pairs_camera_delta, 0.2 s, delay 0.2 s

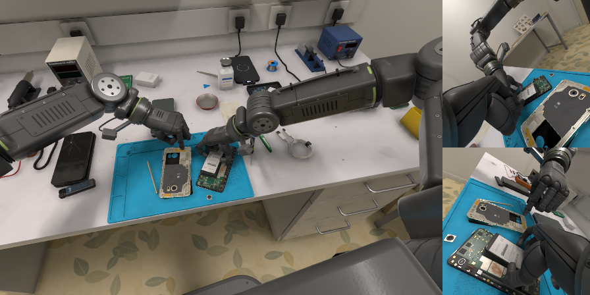R -20 32 583, -7 72 69, -93 -30 22, 22, tips 13 16 91, 15 63 92, 6 38 53, -9 37 47, -19 35 43. L -102 -3 547, 27 62 74, -95 8 29, 0, tips 17 -37 67, 15 -40 105, 5 -36 62, -8 -34 55, -18 -32 50. Base. Head -17 52. Camera 494, 0 -61 -79

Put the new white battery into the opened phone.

R: position x=+1 y=+1 z=+4 rotation rx=+0.9 ry=-1.2 rz=-1.4 grip=-15 thumb thumb_x=+1 thumb_y=+14 thumb_z=-5 index index_x=+1 index_y=-15 index_z=-6 middle middle_x=+0 middle_y=+0 middle_z=+0 ring ring_x=+0 ring_y=+0 ring_z=+0 little little_x=+0 little_y=+0 little_z=+0 | L: thumb thumb_x=+0 thumb_y=+0 thumb_z=+0 index index_x=+0 index_y=+1 index_z=-1 middle middle_x=+0 middle_y=+0 middle_z=+0 ring ring_x=+0 ring_y=+0 ring_z=+0 little little_x=-1 little_y=+0 little_z=+1 | base forward=+0 left=+0 turn_left=+0.0 | head pan=-0.1 tilt=-0.1
